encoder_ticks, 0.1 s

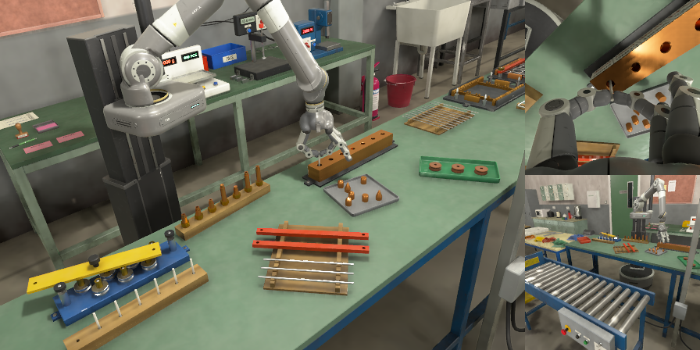R joints -55 49 -20 106 25 32 -31, 484 338 94, 5 4 -100, 82 56 6, 0, tips 0 -14 157, 30 97 176, 0 10 159, -30 97 176. Torso joints 931. Base. Camera 1134 -834 801, -53 68 -50, 82 57 -9
1426,2609,1821,3250,2338,2408,1698,0,0,-14,157,30,97,176,0,10,159,-30,97,176,931,0,0,2048

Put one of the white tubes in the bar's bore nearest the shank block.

1436,2626,1834,3245,2350,2388,1697,0,0,-8,154,30,96,176,0,2,155,-30,96,176,932,0,0,2048
